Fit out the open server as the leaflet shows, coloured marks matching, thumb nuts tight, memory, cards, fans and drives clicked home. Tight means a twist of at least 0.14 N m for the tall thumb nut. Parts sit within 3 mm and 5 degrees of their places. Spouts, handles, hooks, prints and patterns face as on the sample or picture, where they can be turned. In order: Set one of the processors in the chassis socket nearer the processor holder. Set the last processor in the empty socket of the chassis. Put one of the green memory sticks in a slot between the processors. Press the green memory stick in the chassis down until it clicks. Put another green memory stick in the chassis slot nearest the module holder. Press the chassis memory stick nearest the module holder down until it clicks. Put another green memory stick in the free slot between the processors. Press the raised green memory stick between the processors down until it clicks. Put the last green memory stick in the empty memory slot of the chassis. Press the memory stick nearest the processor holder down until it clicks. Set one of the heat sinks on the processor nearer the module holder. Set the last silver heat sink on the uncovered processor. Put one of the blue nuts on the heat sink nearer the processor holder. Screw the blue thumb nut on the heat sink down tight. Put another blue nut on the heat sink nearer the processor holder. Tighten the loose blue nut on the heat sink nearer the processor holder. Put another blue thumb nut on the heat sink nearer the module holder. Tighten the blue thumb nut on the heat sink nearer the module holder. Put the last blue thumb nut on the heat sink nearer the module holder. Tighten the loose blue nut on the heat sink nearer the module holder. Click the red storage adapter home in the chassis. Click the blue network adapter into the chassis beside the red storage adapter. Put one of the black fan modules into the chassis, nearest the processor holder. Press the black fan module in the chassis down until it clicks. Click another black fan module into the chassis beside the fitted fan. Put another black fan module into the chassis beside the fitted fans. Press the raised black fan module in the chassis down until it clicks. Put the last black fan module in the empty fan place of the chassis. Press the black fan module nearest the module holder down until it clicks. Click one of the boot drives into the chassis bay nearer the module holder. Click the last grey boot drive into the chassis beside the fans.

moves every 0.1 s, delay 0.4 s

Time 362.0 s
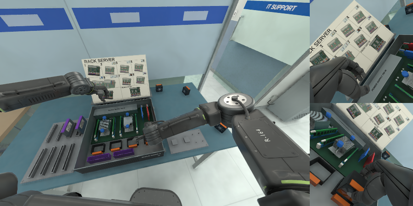C546 R491636321500600500480500598032t513517604i519561605m507561605r492528556l482534544e567565304 L428603358500600500492500400017t513476604i520446605m506445605r492466556l482467550e382543275

R502505501
R502505500
R501505499
R501504499
hold
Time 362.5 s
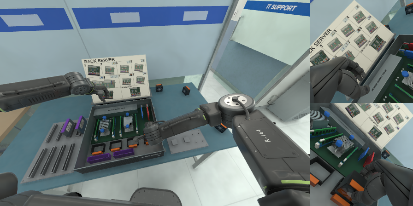C546 R492637321499600500481500598032t513517604i519561605m507561605r492528556l482534544e568566304 L428603358500600500492500400017t513476604i520446605m506445605r492466556l482467550e382543275

hold
hold
R501502499
R501504499
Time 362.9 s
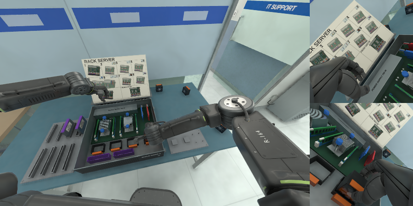C546 R492639321498600499482501598032t513517604i519561605m507561605r492528556l482534544e568567304 L428603358500600500492500400017t513476604i520446605m506445605r492466556l482467550e382543275

R501507499
R501508499
R501510499
R501512499
R500513499
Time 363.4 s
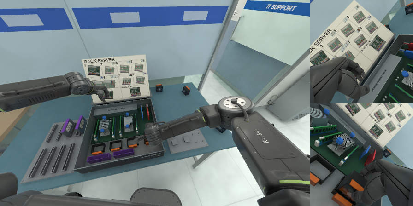C546 R492640321498600499482501598032t513517604i519561605m507561605r492528556l482534544e568568303 L428603358500600500492500400017t513476604i520446605m506445605r492466556l482467550e382543275

R501512499
R500513499
R500514499500500500500
R500516499e495506499
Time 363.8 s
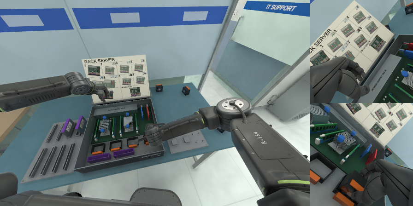C546 R492642322498600499482501598032t512517604i519561605m507561605r492528556l482534544e568570303 L428603358500600500492500400017t513476604i520446605m506445605r492466556l482467550e382543275

R500516499e495506499
R500516499
hold
hold
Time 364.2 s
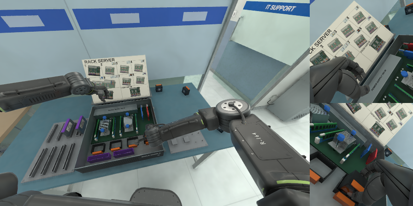C546 R492643323498600500482500598032t512516604i519560605m506560604r492528556l482534544e567571304 L428603359500600500492500400017t513476604i520446605m506445605r492466556l482467550e382543276

hold
R499509499502500496500
R499504500504501493500
R499501500
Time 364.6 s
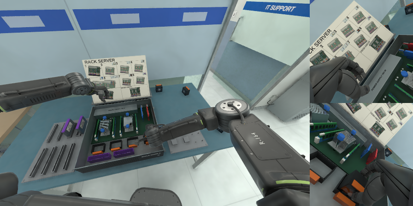C546 R492644323497600500482500598032t512515604i519559604m506559603r492528556l482534544e567571304 L428603359500600500492500400017t513476604i520446605m506445605r492466556l482467550e382543277

R499498501502500496500
R499497500
hold
R500498500501500500500
hold
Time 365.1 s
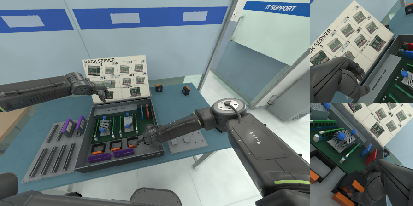C546 R492644323503600503483498598032t511515604i519559604m506559604r492528556l482534544e564570304 L428603359500600500492500400017t513476604i520446605m506445605r492466556l482467550e382543276

hold
hold
R499498499504500498500
R499497498506500497500
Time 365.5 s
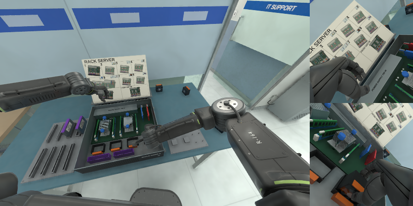C546 R492643322504600503482498598032t512515604i519559605m506559604r492528556l482534544e564570304 L428603358500600500492500400017t513476604i520446605m506445605r492466556l482467550e382543275

hold
R499497499503500498500
hold
hold
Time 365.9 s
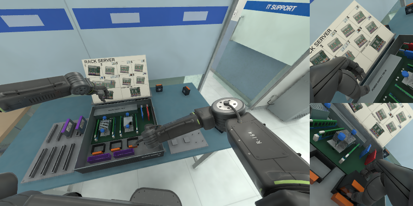C546 R492643322505600504483497598032t512515604i519559605m506559604r492528556l482534544e563570304 L428603358500600500492500400017t513476604i520446605m506445605r492466556l482467550e382543275

hold
R500499500501501500500
R500500499502501499500
R500503499
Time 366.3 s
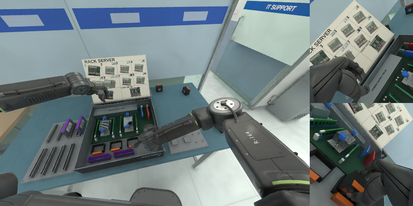C546 R491643322508599507482494598032t512515604i519559605m507559605r492528556l482534544e562570304 L428603358500600500492500400017t513476604i520446605m506445605r492466556l482467550e382543275

R501505500
R501507500
R501510501
R501512501500500500500
R502513501
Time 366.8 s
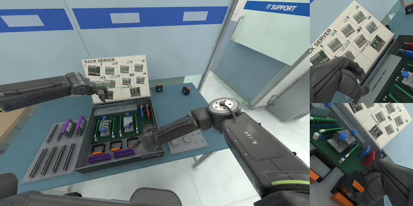C546 R491643322509599508483493598032t512515604i519559605m507559605r492528556l482534544e561570304 L428603358500600500492500400017t513476604i520446605m506445605r492466556l482467550e382543275

R503514501
R503515501e497506499
R503516501e497506499
hold
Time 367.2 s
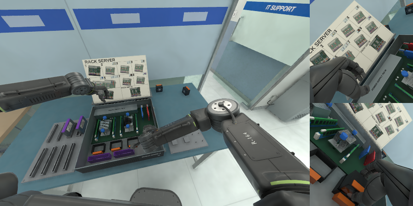C546 R491644322509599509483493598032t512515604i519558605m507559604r492528556l482534544e560572305 L428603359500600500492500400017t513476604i520446605m506445605r492466556l482467550e382543276

hold
hold
R504515502
R504516502
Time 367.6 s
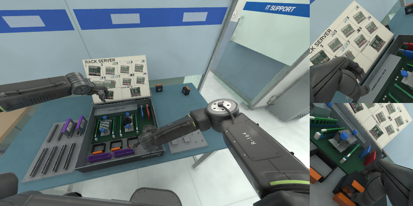C546 R491644323509599509483493598032t511514604i519558604m506558603r492528556l482534544e560571305 L428603359500600500492500400017t513476604i520446605m506445605r492466556l482467550e382543277

R504517502
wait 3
R505517502499500500500
R505517502
R505518503498500501500
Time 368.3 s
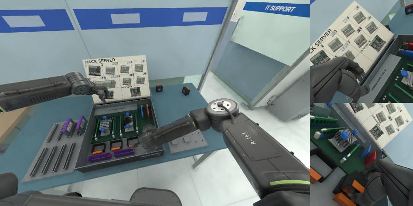C546 R491645323509599509483492598032t511513604i519557604m506557602r492528556l482534544e560572305 L428603359500600501492501400017t513476604i520446605m506445605r492466556l482467550e382543277

R506518503
R506518503498500501500
R506517503
R506517503
R506517503499501500500
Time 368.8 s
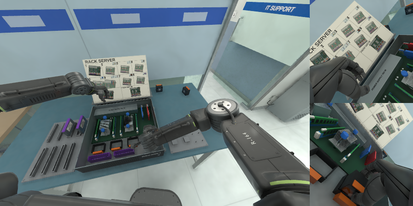C546 R491645323508599509483493598032t511513604i519557604m506557602r492528556l482534544e560572305 L428603359500600501492501400017t513476604i520446605m506445605r492466556l482467550e383543277

hold
hold
hold
R503507501500500500500t503525495i499491498m499491498
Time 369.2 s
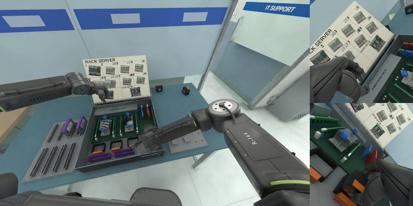C546 R491646323507599507482494598032t512513604i519556604m507557602r492528556l482534544e561572305 L428603359500600501492501400017t513476604i520446605m506445605r492466556l482467550e383543277

R501499500501500500500t500501500i500499500m500499500
R501498499t500499500i500501500m500501500
Rt500499500i500502500
Rt500500499i500503500m500502500
Rt500500499i500503500m500503500
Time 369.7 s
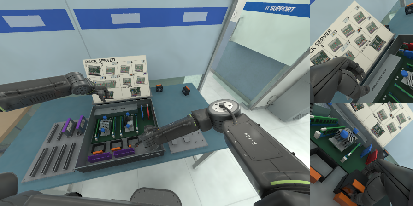C546 R491646323507600507483495598032t512512604i519557604m507557602r492528556l482534544e562572305 L428603359500600500492501400017t513476604i520446605m506445605r492466556l482467550e383543277

R500499498t500495500i500509501m500510502r500501500l500500502
Rt500497500i501510501m499511502
Rt501499501m499508503r500504500l500499504
Rt501502500i501504500r500505499l500499504
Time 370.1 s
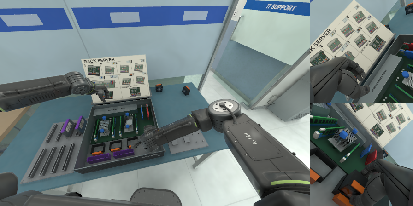C546 R491645322507600507483494598038t512508604i519558604m507558602r492528556l482534544e561572303 L428603358500600500492500400017t513476604i520446605m506445605r492466556l482467550e382543275

R500500499l500499504
Rm499501500l500500501
Rt500501500i500501500r500501500l500500501
hold
